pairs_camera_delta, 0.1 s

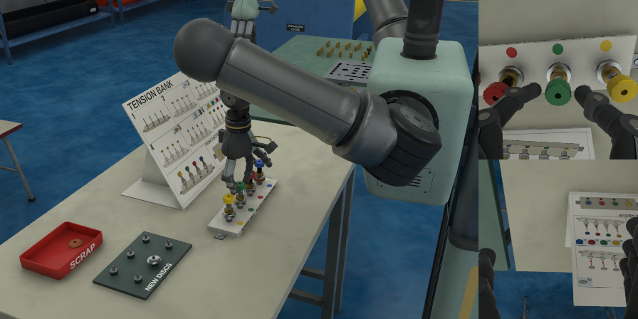R 21 -335 1509, 1 89 46, -30 44 -85, 126, tips 0 -75 145, 23 74 147, 0 74 147, -23 74 147. L 2 57 1230, 3 88 48, -54 41 -73, 33, tips 0 26 145, 23 -102 130, 0 -25 147, -23 -99 132. Base. Camera 701, -1 -89 -46

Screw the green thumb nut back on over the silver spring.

R: position x=+0 y=+0 z=+0 rotation rx=+0.1 ry=+0.0 rz=+0.0 | L: position x=+1 y=+0 z=+1 rotation rx=+0.2 ry=-24.9 rz=-12.7 grip=+1 thumb thumb_x=+0 thumb_y=+1 thumb_z=+0 index index_x=+0 index_y=+0 index_z=+0 middle middle_x=+0 middle_y=+0 middle_z=+0 ring ring_x=+0 ring_y=-3 ring_z=-3 | base forward=+0 left=+0 turn_left=+0.0
